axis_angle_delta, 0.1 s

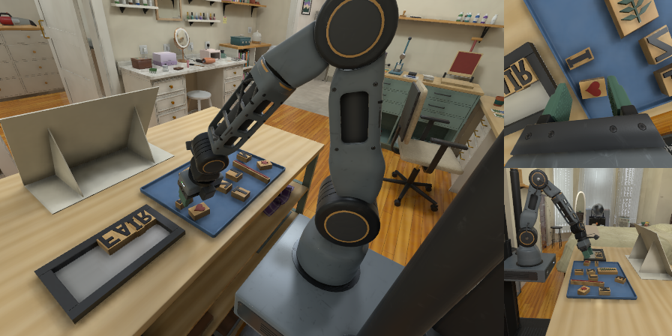R 423 66 915, 41 -10 -91, -26 -96 -1, 58. Base. Camera 29 413 1351, 45 -71 -55, -81 -58 8

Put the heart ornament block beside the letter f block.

position: -0.1 -0.4 -0.7; rotation: -0.64 0.51 0.58 0.9
base: 0.0 0.0 0.0
